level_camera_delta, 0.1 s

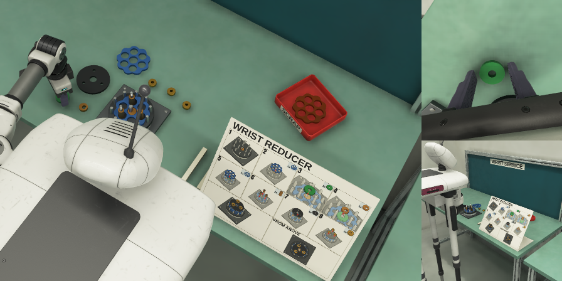R -310 1770 1097, 0 100 0, -48 0 87, 50. Base. Camera 1791, 7 88 48, 100 -7 0

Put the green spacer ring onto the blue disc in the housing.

R500506500500500500500 B500500500
